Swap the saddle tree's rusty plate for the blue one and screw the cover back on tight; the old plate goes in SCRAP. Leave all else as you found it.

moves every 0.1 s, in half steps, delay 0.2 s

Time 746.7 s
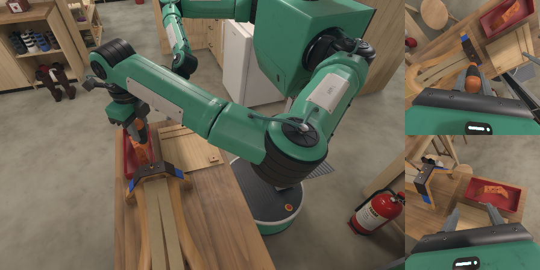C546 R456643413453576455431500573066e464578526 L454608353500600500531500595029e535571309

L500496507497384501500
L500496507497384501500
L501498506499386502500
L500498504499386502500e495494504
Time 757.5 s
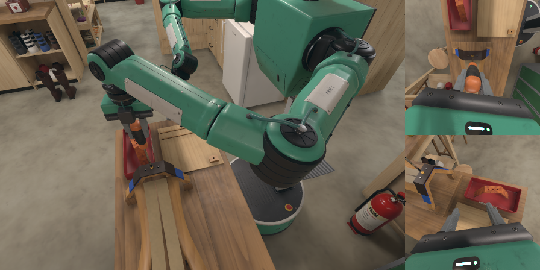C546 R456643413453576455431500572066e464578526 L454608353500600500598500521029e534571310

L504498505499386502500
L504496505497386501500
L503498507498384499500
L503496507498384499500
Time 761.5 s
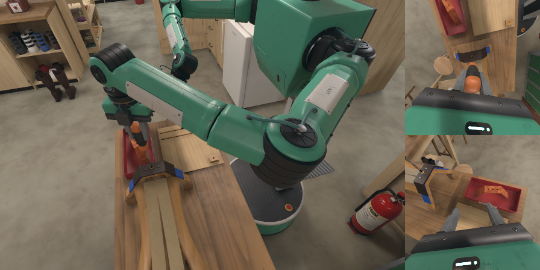C546 R456643413453576455431500572066e464578526 L453610353499600500597501478029e534572309

L499500502500616500500
L501500503500616500500
L500498504500608500500e494494506
L501492503500568500500
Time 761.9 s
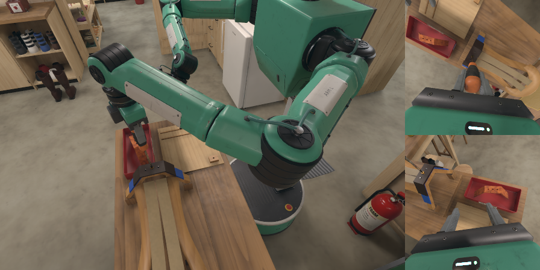C546 R456643413453576455431500573066e464578526 L453610353500600501549501413029e534573310

L502486501500520500500
L503486499497458501500
L504492500497412501500
L504496500499390502500
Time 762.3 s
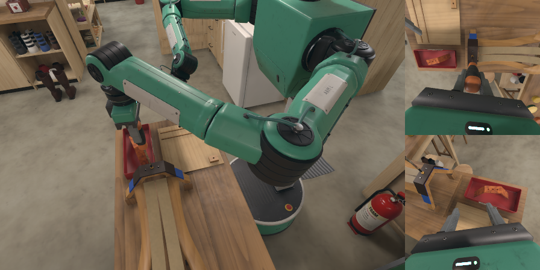C546 R456643413454577455431500572066e464578526 L452608353500600501515501401029e533571310

L504498500500386500500
L504498500500384500500
L504498500498384499500
L506496501497384501500
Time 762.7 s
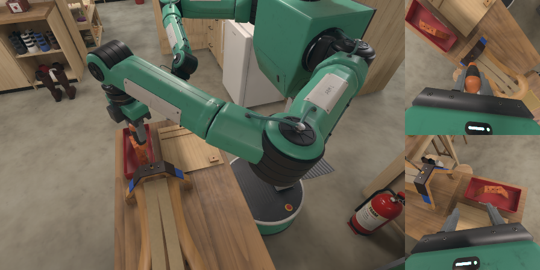C546 R456643413453576455431500572066e464578526 L453608353500600500581500441029e534571310

L507496504499386502500
L505496503499386502500
L505498503500384500500
L505498503498384499500e495492504
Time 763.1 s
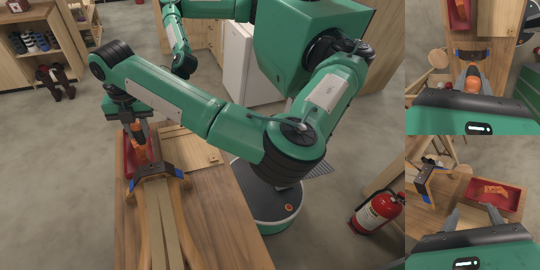C546 R456643413453576455431500573066e464578526 L454608353500600500598500520029e534571310

L504498505498386499500
L504496505497384501500
L506498506497384501500
L503498507499384502500
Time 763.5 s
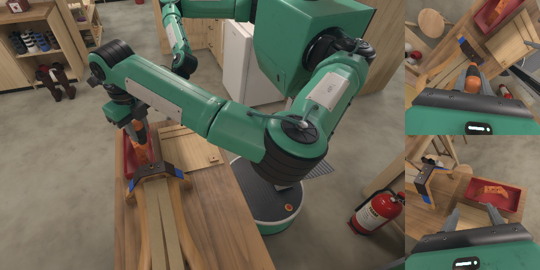C546 R456643413453576455431500572066e464578526 L454608353500600500550500586029e534570310

L501498506500386500500
L500498504498386499500
L500496504498384499500e494492506
L500496504497384501500
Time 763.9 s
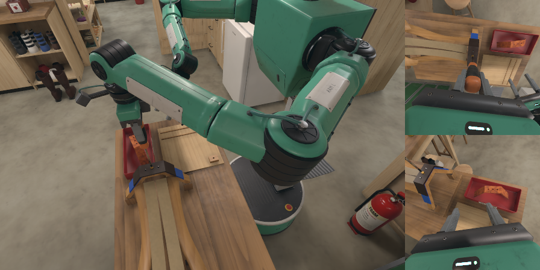C546 R456643413453576455431500572066e464578526 L454608354500600500470500595029e534570310

L501496503497384501500
L501498503497386501500
L499498502499386502500
L499498502500384500500
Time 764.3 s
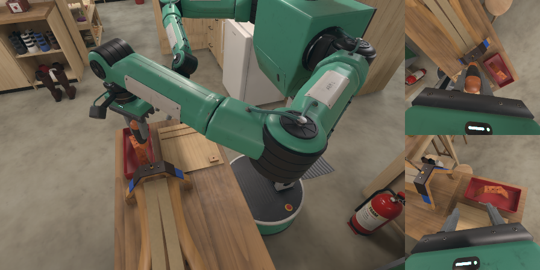C546 R456643413453576455431500573066e464578526 L454608354500600500409500541029e534568310

L499498502500392500500
L501498503498432499500
L502496501500474500500
hold
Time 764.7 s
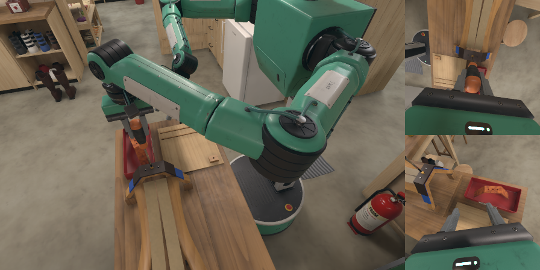C546 R456643413453576455431500572066e464578526 L453608354500600500406500465029e534568310

hold
L503506502
L502514504500506500500
L502510504500546500500e495500504
